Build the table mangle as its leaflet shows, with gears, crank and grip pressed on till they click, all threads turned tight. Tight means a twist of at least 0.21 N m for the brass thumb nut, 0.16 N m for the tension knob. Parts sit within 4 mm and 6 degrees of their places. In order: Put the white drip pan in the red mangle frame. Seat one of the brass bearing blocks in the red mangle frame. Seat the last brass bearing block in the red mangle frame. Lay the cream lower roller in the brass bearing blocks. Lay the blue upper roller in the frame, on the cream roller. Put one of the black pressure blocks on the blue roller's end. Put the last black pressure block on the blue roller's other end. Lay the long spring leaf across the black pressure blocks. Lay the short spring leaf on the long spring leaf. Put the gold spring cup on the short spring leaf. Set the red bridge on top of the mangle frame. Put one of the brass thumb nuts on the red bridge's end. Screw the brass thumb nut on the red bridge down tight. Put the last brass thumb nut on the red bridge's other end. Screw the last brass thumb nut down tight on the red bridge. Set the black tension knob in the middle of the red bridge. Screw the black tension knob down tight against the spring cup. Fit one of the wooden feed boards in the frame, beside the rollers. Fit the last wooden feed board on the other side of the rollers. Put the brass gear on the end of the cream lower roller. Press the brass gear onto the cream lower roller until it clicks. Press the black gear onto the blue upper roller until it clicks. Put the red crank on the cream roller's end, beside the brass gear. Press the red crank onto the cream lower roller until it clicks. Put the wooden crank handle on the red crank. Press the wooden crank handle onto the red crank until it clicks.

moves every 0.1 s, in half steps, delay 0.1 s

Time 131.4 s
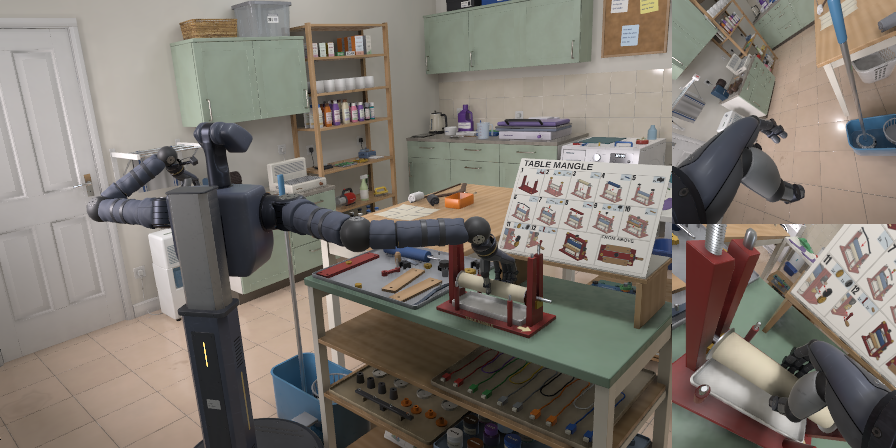C515 R601652615501600499573500569039t515519625i521574625m504574626r488574622l472570609e506601602 L347607792499600500470500405075t515498625i524408625m506408626r490460566l479460559e276598739

Rt500497499i500504500m500504500r500504500l500505500
Rt500490499i500511500m500509500r500509500l501510500
Rt500493500i500508500m500507500r500506500
Rt500496501i500503500m500502500r500503500l500507500
Rt500501501i500497500
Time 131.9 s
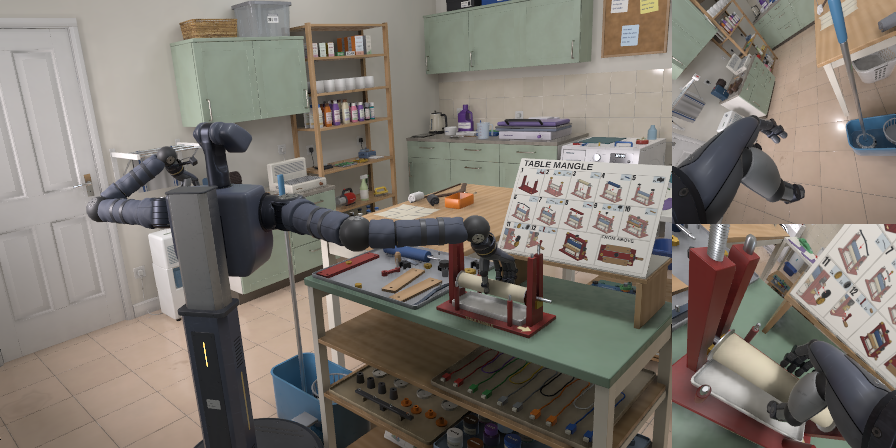C515 R600651615501600499573500569058t515511624i521584626m504583626r488582622l473580609e506601602 L347607792500600500470500405075t515498625i524408625m506408626r490460566l479460559e276598739

Rt500502500
Rl500501500
hold
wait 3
R502502501
hold
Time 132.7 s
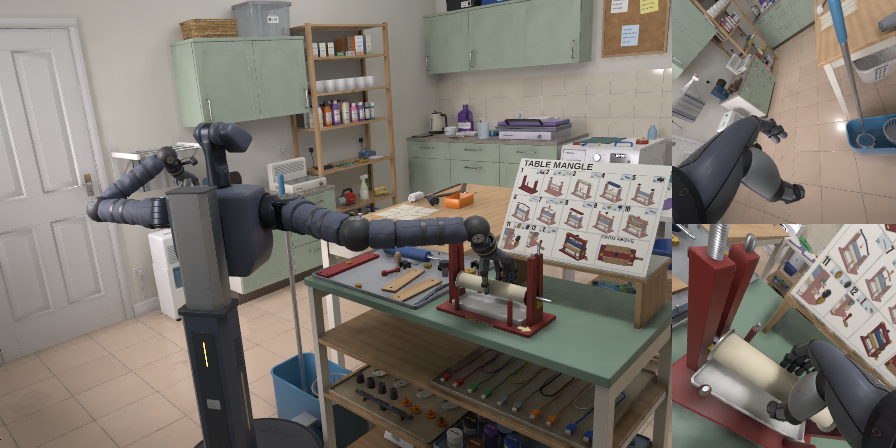C515 R600651615501600499573500569054t515512624i521581626m504582626r488582622l473584609e506601602 L347607792500600500470500405075t515498625i524408625m506408626r490460566l479460559e276598739

hold
hold
R500476500
R500452500
R498440499
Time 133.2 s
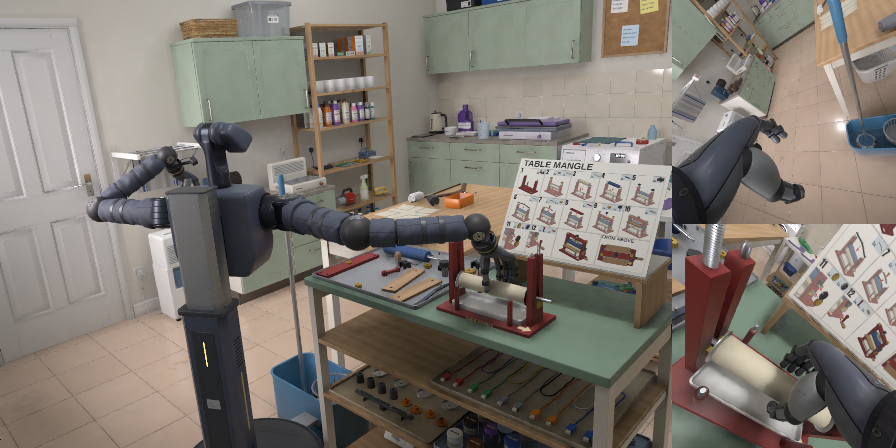C515 R601648615501600499573500568054t515512624i521581626m504582626r488582622l473584609e506600602 L347607792500600500470500405075t515498625i524408625m506408626r490460566l479460559e276598739

R498440499
R500440500
R501442503t500501500m500499500r500498500l500498500
R500444511t500506500i500497500m500498500
R500450526t500501500i500499500m500499500
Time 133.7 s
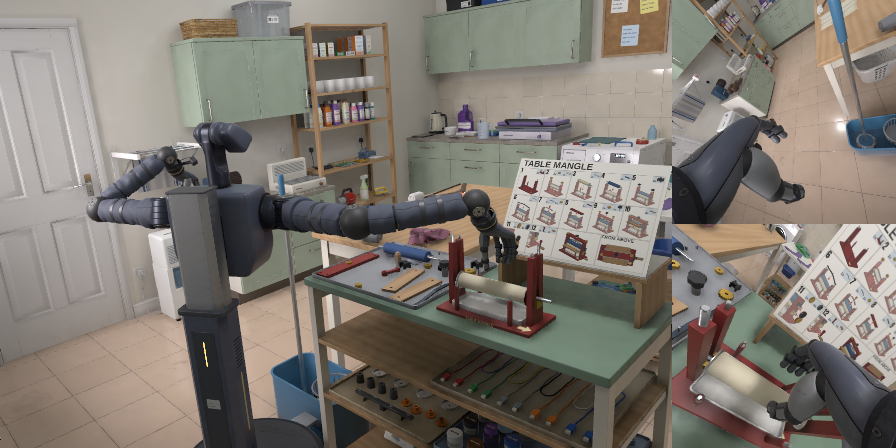C515 R600632615501600499573500569054t515513624i521581626m504581626r488581622l473583609e507593603 L347607792500600500470500405075t515498625i524408625m506408626r490460566l479460559e276598739

R501466559502500501500t500508499i500496499m500497499e505472504
R500484591t500498500i501500500m500500499
R495498609501500503500t500498500i500501500
R491506612503500503500m500501500
R488514608504500502500
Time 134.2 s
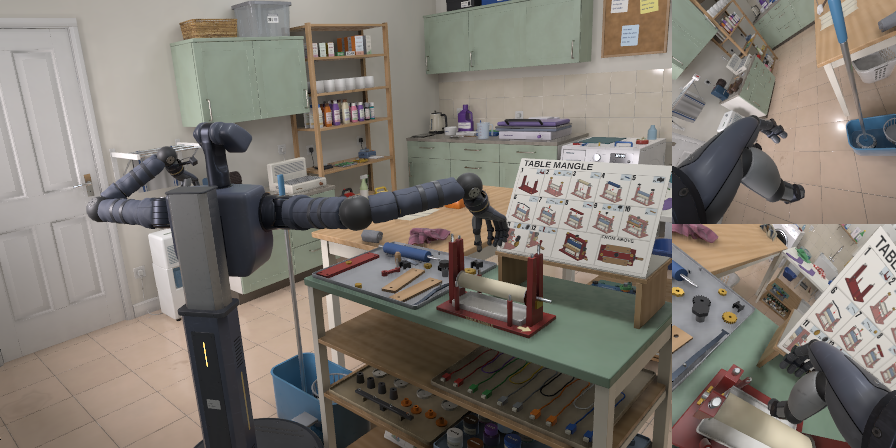C515 R600626636499600500573501569050t515515624i521579625m504580625r488581622l473582609e507587604 L347607792500600500470500405075t515498625i524408625m506408626r490460566l479460559e276598739

R485516607
R480518607504500502500
R478520608504502502500
R474524606
R472524606503500499500
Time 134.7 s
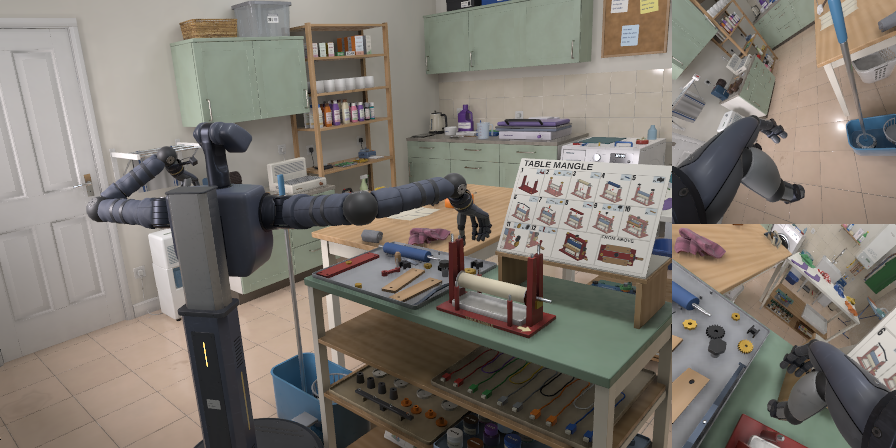C515 R594631665498600502574500568051t515514624i521580625m504580625r488581622l473582609e510585606 L347607792500600500470500405075t515498625i524408625m506408626r490460566l479460559e276598739

R471524603504500500500
R467524601
R463526602502502501500
R461526601
R459526600
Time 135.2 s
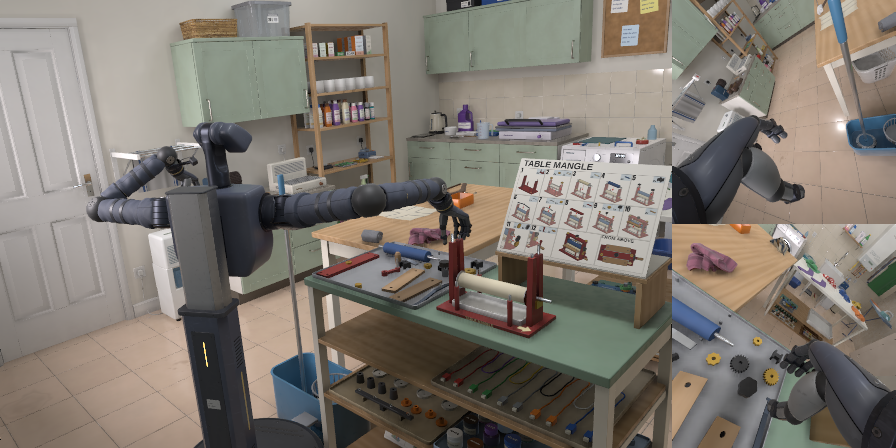C515 R585638693498600504574499567051t515514624i521580625m504580625r488581622l473582609e516582613 L347607792500600500470500405075t515498625i524408625m506408626r490460566l479460559e276598739

R457526599501500498500
R456526598
R454526598
R452524597501502498500
R450524596
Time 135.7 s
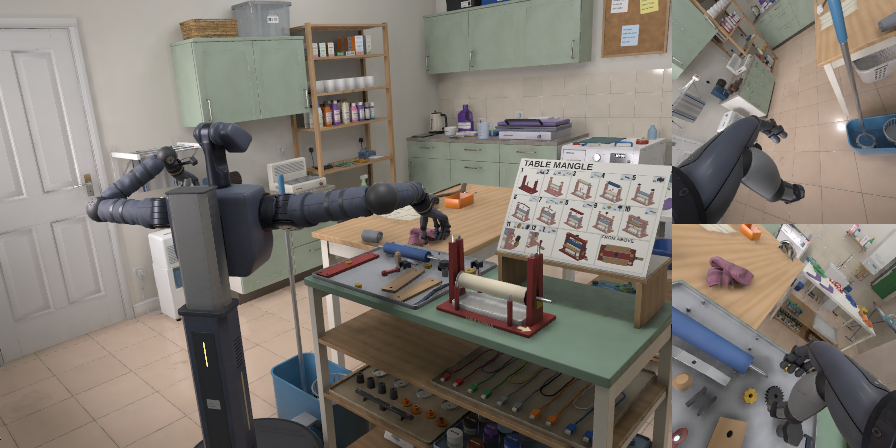C515 R573645720499600504574498567051t515514624i521580625m504580625r488581622l473582609e526584625 L347607792500600500470500405075t515498625i524408625m506408626r490460566l479460559e276598739

R450524596498500499500
R449524593496498498500
R453524584496498498500
R458522571496498498500
R467526557
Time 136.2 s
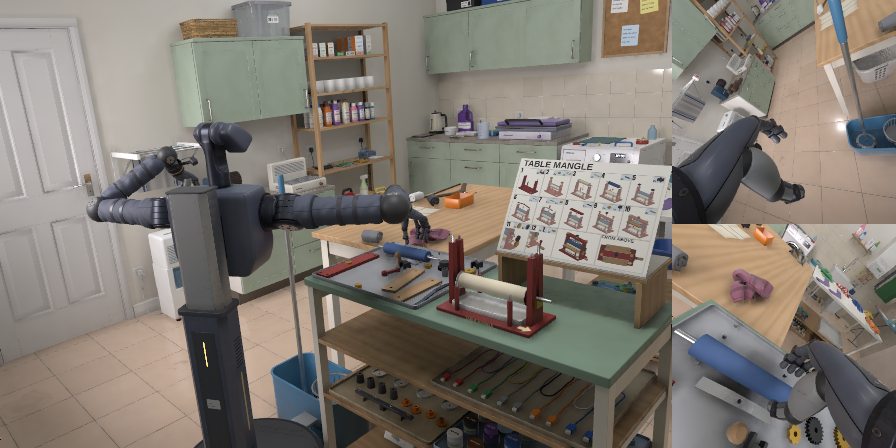C515 R559652744500600502574499568051t515514624i521580625m504580625r488581622l473582609e536596644 L347607792500600500470500405075t515498625i524408625m506408626r490460566l479460559e276598739

R475528544498500499500
R486520522497500501500
hold
hold
hold
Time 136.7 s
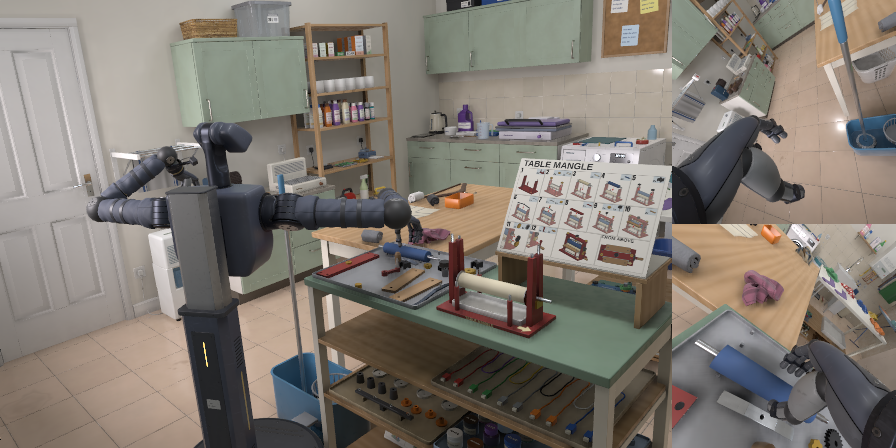C515 R555656752500600500574500568051t515514624i521580625m504580625r488581622l473582609e538603654 L347607792500600500470500405075t515498625i524408625m506408626r490460566l479460559e276598739

hold
R500518504
R499534506
R500540504
R502534501
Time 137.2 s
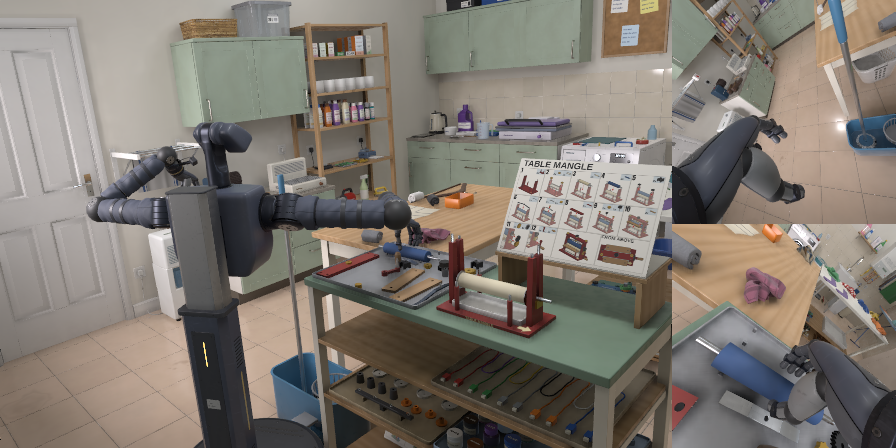C515 R555661752500600500573500568051t515514624i521580625m504580625r488581622l473582609e538604654 L347607792500600500470500405075t515498625i524408625m506408626r490460566l479460559e276598739

R500528500501500498500
R498520499
hold
R500504500
hold
Rt500505500i500495500m500495500r500495500l500496500
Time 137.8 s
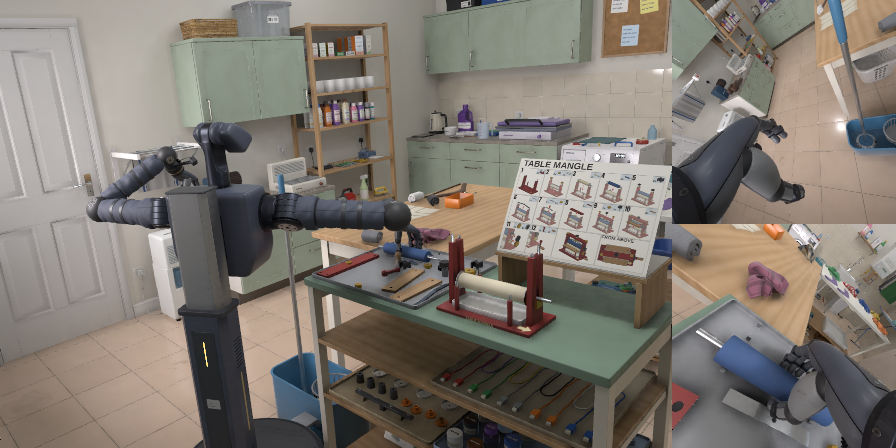C515 R555666752500600500573500568051t515514624i521580625m504580625r488581622l473582609e538605655 L347607792500600500470500405075t515498625i524408625m506408626r490460566l479460559e276598739

hold
Ri500495500r500495500l500496500
Rt500504500i500495500m500496500r500495500l500496500
Rt500499500i500495500m500496500r500495500l500496500
Ri500499500m500501500r500495500l500495500
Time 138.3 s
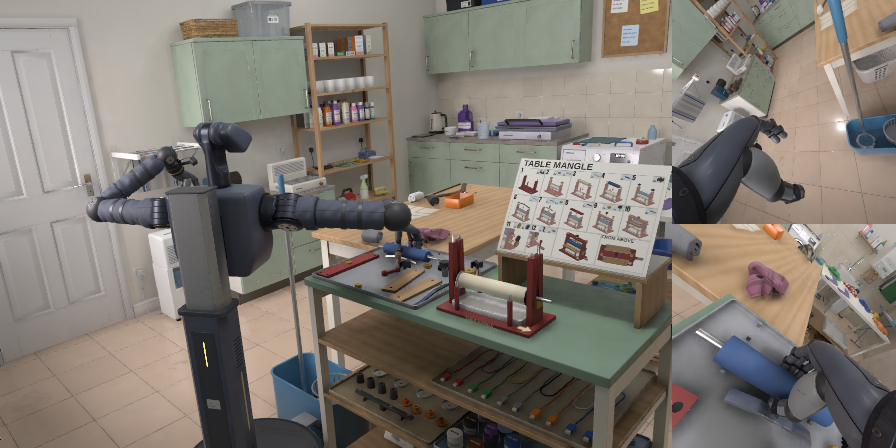C515 R555666753500600500573500568041t515518624i521574625m504574625r488574622l473576609e538605655 L347607792500600500470500405075t515498625i524408625m506408626r490460566l479460559e276598739

Rt501519496i500492498m500497499r500497499
Rt504539487i500482495m500491497r500495499
Rt506550478i499475492m501487496r500493498
Rt505548479
R502500501500500500500i499473491m501485496l500498500
Ri500472491
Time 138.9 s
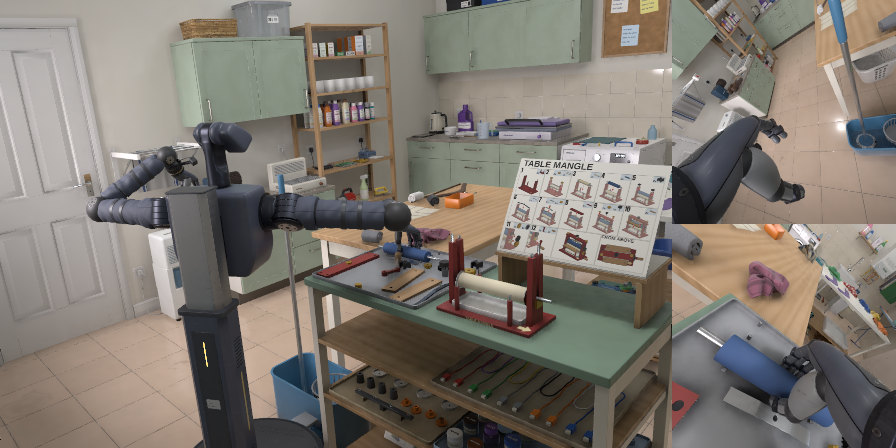C515 R555666752500600500573500568037t515521624i520573625m504574625r488573622l473572609e538605655 L347607792500600500470500405075t515498625i524408625m506408626r490460566l479460559e276598739

Rt506548478
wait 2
R500486500
R500470500
R502442501
R501420492
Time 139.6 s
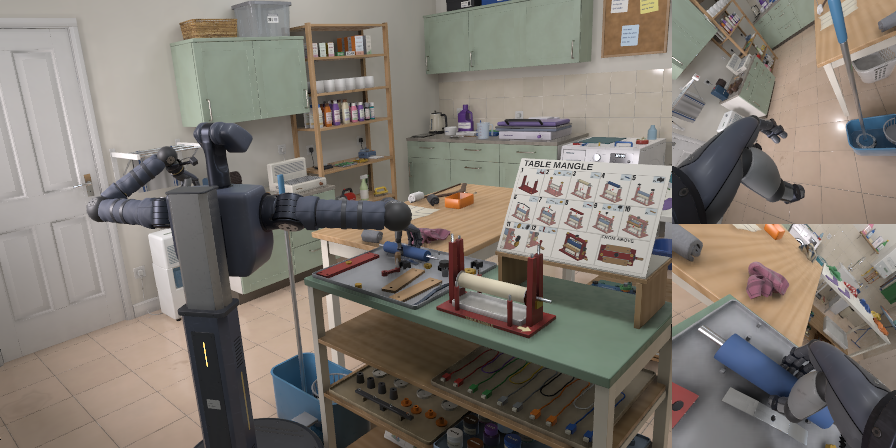C515 R555664752500600500573500568037t517521624i522573625m504573625r488573622l473570609e538605655 L347607792499600500470500405075t515498625i524408625m506408626r490460566l479460559e276598739

R510420461
R522434429
R532444409
R533450403t503548478
R533454403e460446420
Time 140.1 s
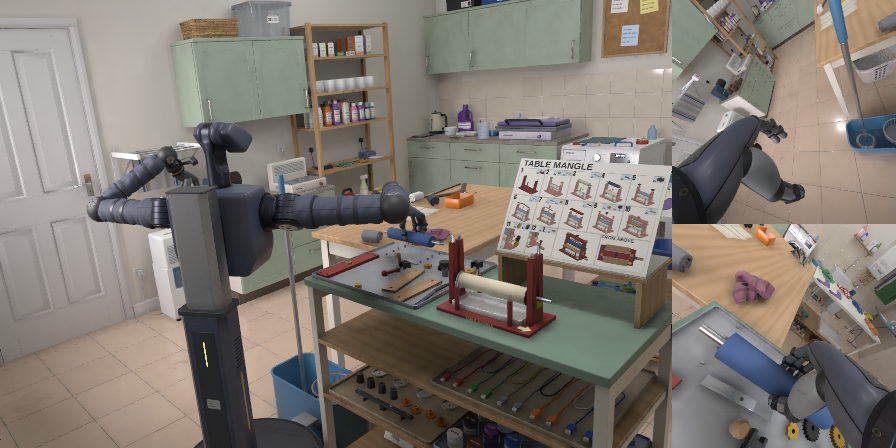C515 R560647740500600500573500568037t517521624i522573625m504573625r488572622l473570609e535594642 L347607792500600500470500405075t515498625i524408625m506408626r490460566l479460559e276598739

R533454403e455456422
R535454404
R536456402
R534456401500502500500
R534456401
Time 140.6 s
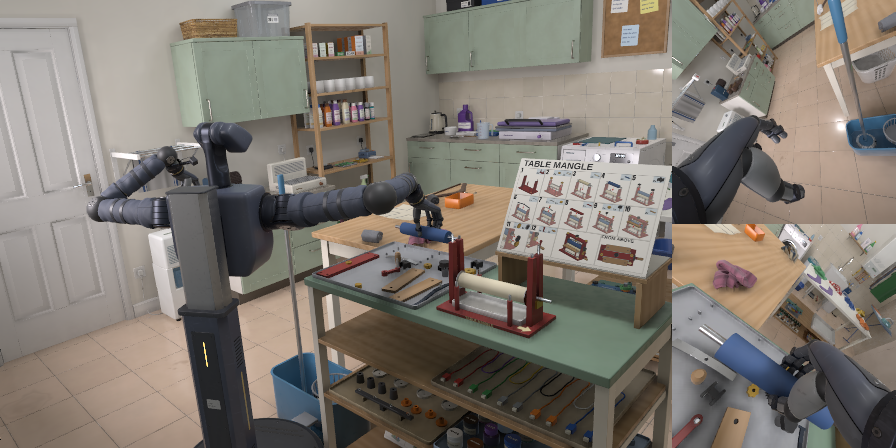C515 R569636714500600500573499568037t517521624i522573625m504573625r488572622l473570609e523582621 L347607792500600500470500405075t515498625i524408625m506408626r490460566l479460559e276598739

R533454403t502548478r501493498
R533456403
R534456401e462506462
R534456401
R532458400
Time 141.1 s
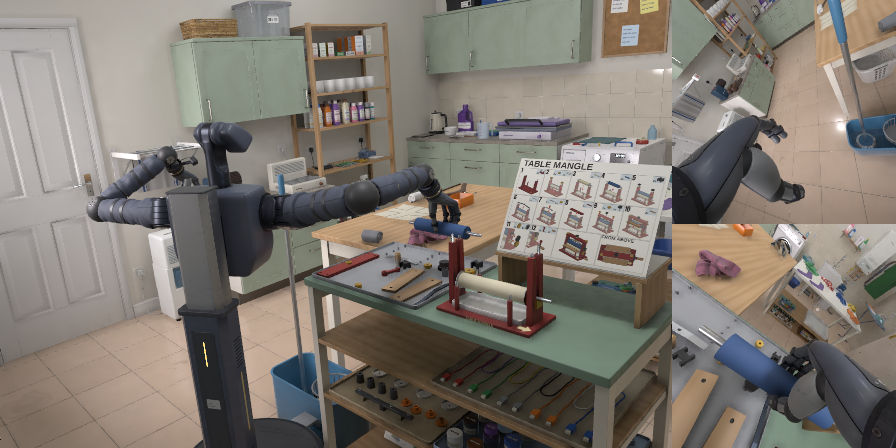C515 R579625687501600501574499567037t516521624i522573625m504573625r488573622l473570609e511579608 L347607792500600500470500405075t515498625i524408625m506408626r490460566l479460559e276598739

R531458402499502502500
R531458402
R529460402500500500500
R530464400
R529466397
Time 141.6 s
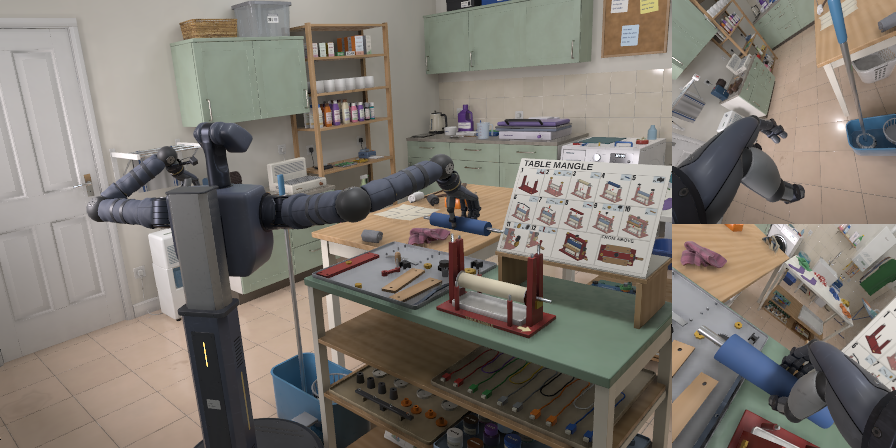C515 R588615661500600501574500567037t516521624i522573625m504573625r488573622l473570609e505582603 L347607792500600500470500405075t515498625i524408625m506408626r490460566l479460559e276598739

R527468396
R526472398
R525482397
R522492398
R516506411
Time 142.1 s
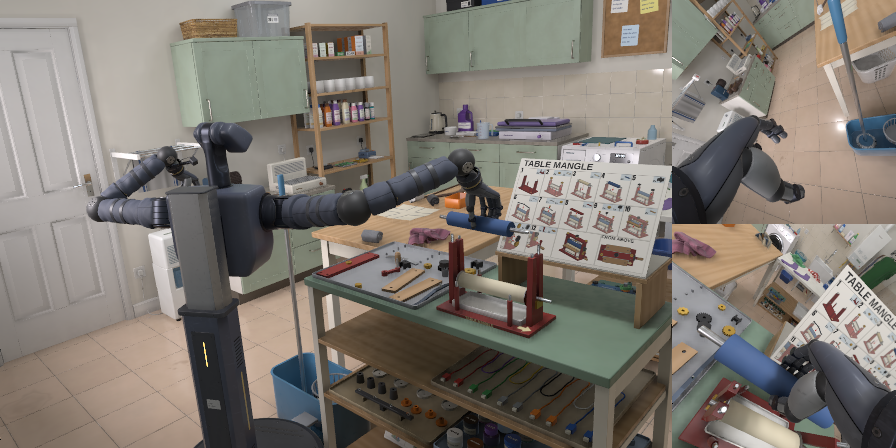C515 R597609632500600501574499567037t516521624i522573625m504573625r488573622l473570609e506584603 L347607792500600500470500405075t515498625i524408625m506408626r490460566l479460559e276598739

R513520429
R507534453
R503540473496500498500t502548478
R500526489
hold
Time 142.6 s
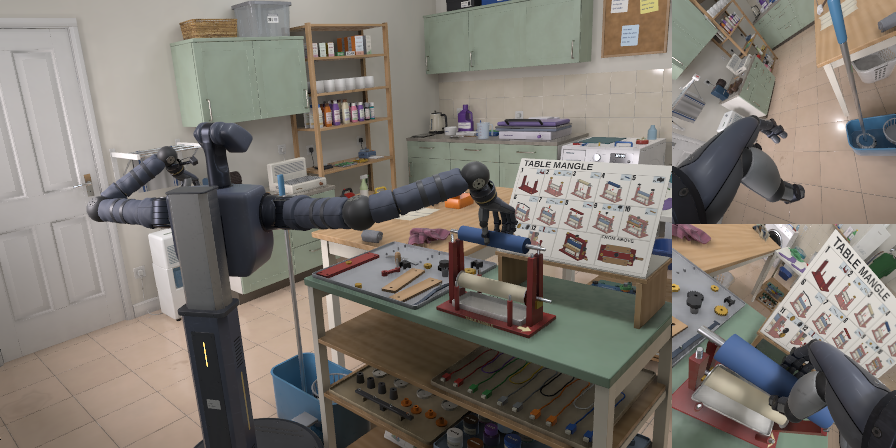C515 R600617615500600501574500567037t516521624i522573625m504573625r488573622l473570609e509588605 L347607792500600500470500405075t515498625i524408625m506408626r490460566l479460559e275598739

R496494500500500500500
hold
R497494501
R497498503
R497502503500498500500
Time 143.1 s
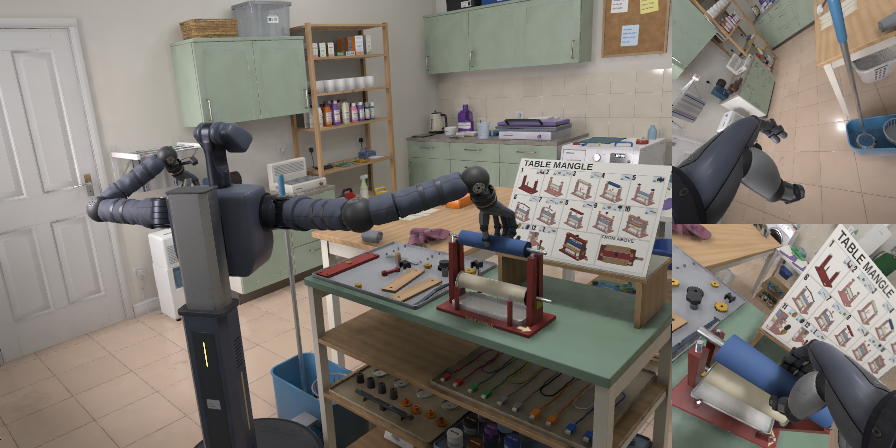C515 R600618615500600500574500567037t515521624i522573625m504573625r488573622l473570609e509589605 L347607792500600500470500405075t515498625i524408625m506408626r490460566l479460559e276598739

R497502503
R497504501
R497504501
R497504501
R497504501
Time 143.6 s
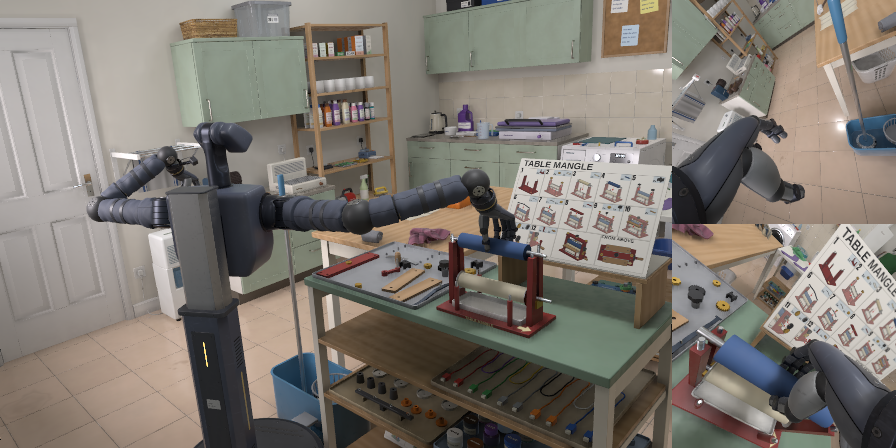C515 R600621615500600500573500568037t515521624i522573625m504573625r488573622l473570609e508590604 L347607792500600500470500405075t515498625i524408625m506408626r490460566l479460559e276598739

R498504499
hold
R497496501
hold
hold
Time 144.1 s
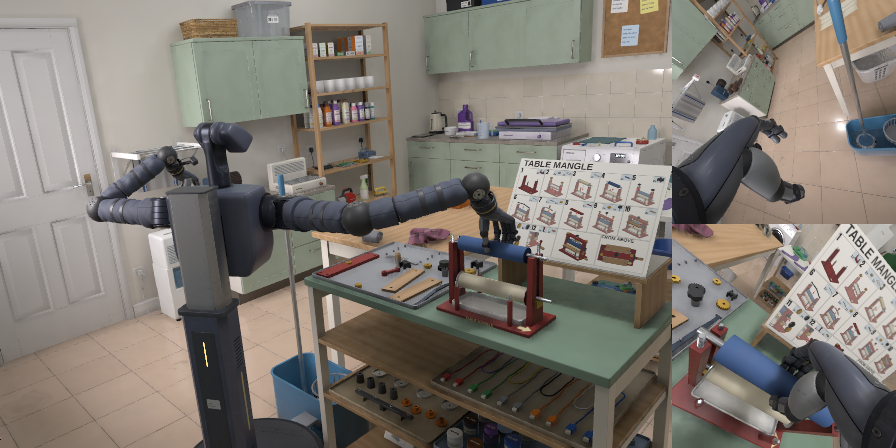C515 R600622615500600500573500568037t515521624i522573625m504573625r488573622l473570609e508591604 L347607792499600500470500405075t515498625i524408625m506408626r490460566l479460559e276598739

hold
hold
hold
R496494500
hold
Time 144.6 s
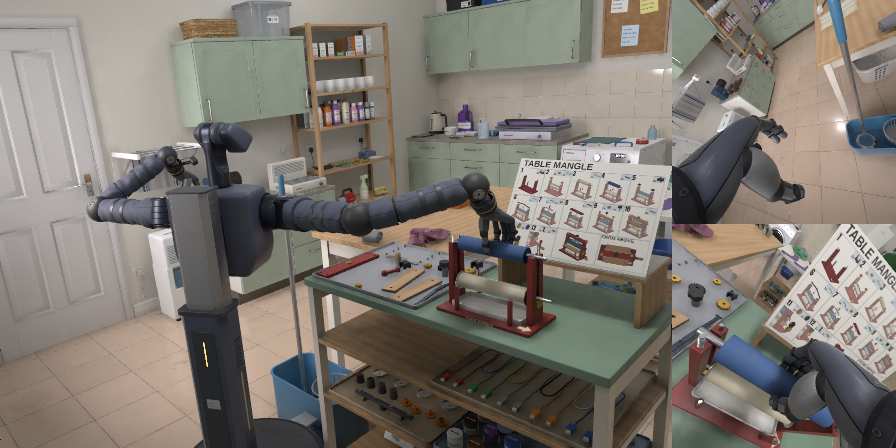C515 R600622615500600500573500568037t515521624i522573625m504573625r488573622l473570609e508591604 L347607792499600500470500405075t515498625i524408625m506408626r490460566l479460559e276598739

hold
R497516501e497502497
R497538501
R498548499
R498548499
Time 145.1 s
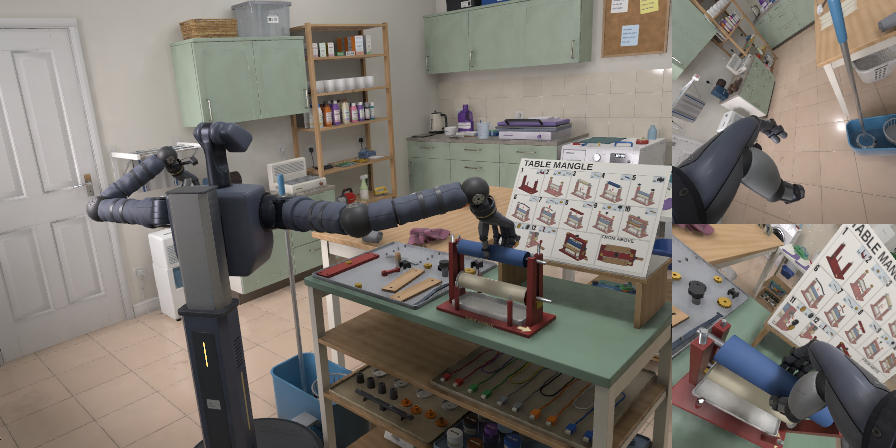C515 R600627615500600500573500568037t515521624i522573625m504573625r488573622l473571609e507593603 L347607792500600500470500405075t515498625i524408625m506408626r490460566l479460559e275598739

R498542499m500485494
R496532500500498500500
R496522500
R497516501
hold
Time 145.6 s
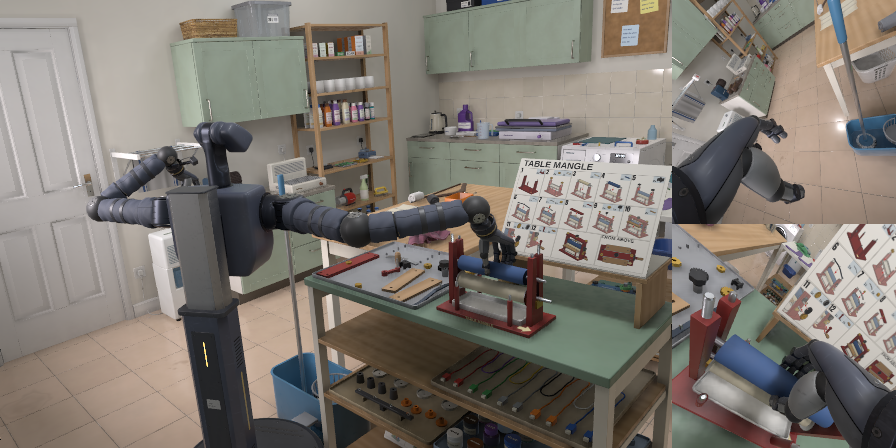C515 R600639615500600500573500568037t515521624i522573625m504573625r488573622l473570609e506599602 L347607792499600500470500405075t515498625i524408625m506408626r490460566l479460559e275598739

R498498499
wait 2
R497496501t502538486i499479494m500488496r501495499
Rt500514497i499493499m500496499r500498500
Rt500499500i500501500m500501500r500501500l500501500
Rt500498500i500502500m500502500r500502500l500503500
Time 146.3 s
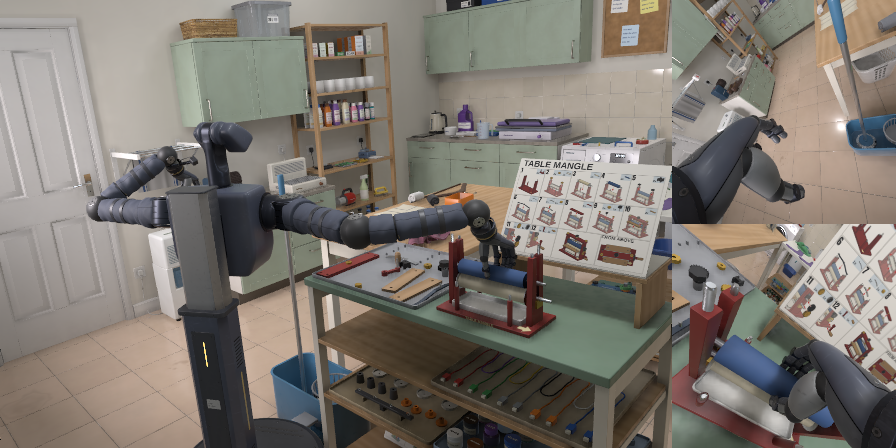C515 R600640615500600500573500568039t515520624i521574626m504574625r488574622l473570609e506600602 L347607792500600500470500405075t515498625i524408625m506408626r490460566l479460559e275598739

Rt500497500i501503500m500503500r500503500l500504500
R498498499t500497500i500504500m500504500r500504500l500505500
Rt500491500i500508500m500508500r500508500l500511500
Rt500494500i500506500m500505500r500505500
Rt500497500i500502500m500502500r499503500
